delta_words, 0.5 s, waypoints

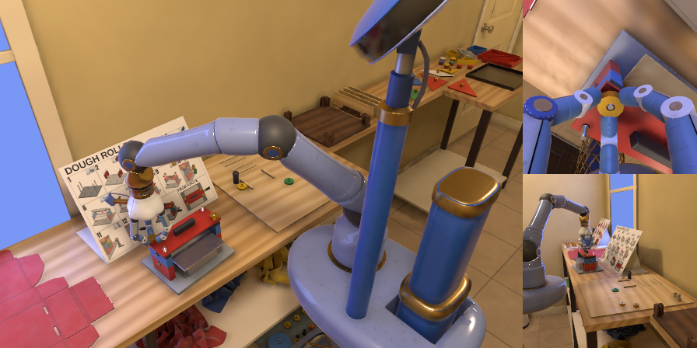R -294 776 809, 0 100 0, 60 0 80, 20, tips 0 -17 147, 16 9 146, -16 8 146. Base. Camera 909, 0 58 82, 100 1 0

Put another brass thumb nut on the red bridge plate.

R away 1 cw 47 close 14t501507497i489495495m510495495 B500500500
